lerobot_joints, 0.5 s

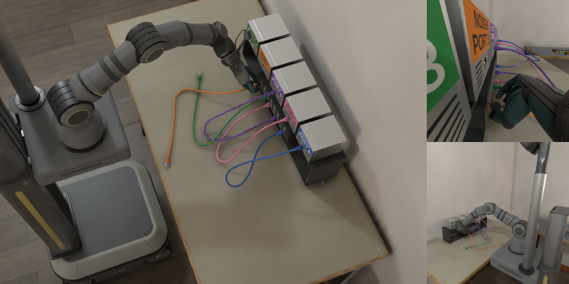R joints -9 59 11 74 105 -68 2, 628 -7 867, 64 -23 -73, -31 -95 2, 1, tips 12 30 89, 15 51 91, 6 37 59. Torso joints 547. Base. Camera 129 -837 2351, 18 41 -89, 94 -35 2
{"j1.pos": -8.9, "j2.pos": 58.9, "j3.pos": 11.5, "j4.pos": 74.0, "j5.pos": 104.7, "j6.pos": -67.9, "j7.pos": 2.3, "grip.pos": 2, "thumb_x.pos": 11.8, "thumb_y.pos": 29.7, "thumb_z.pos": 89.4, "index_x.pos": 15.1, "index_y.pos": 50.6, "index_z.pos": 91.1, "middle_x.pos": 5.7, "middle_y.pos": 36.7, "middle_z.pos": 58.6, "t1.pos": 547.4, "forward.pos": 0.0, "left.pos": 0.0, "turn_left.pos": 0.0}

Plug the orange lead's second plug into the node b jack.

{"j1.pos": -7.8, "j2.pos": 44.6, "j3.pos": 13.1, "j4.pos": 89.5, "j5.pos": 106.1, "j6.pos": -68.9, "j7.pos": 4.0, "grip.pos": 7, "thumb_x.pos": 14.9, "thumb_y.pos": 25.7, "thumb_z.pos": 90.8, "index_x.pos": 14.6, "index_y.pos": 52.5, "index_z.pos": 91.6, "middle_x.pos": 4.9, "middle_y.pos": 36.7, "middle_z.pos": 62.1, "t1.pos": 547.4, "forward.pos": 0.2, "left.pos": -0.1, "turn_left.pos": 0.0}
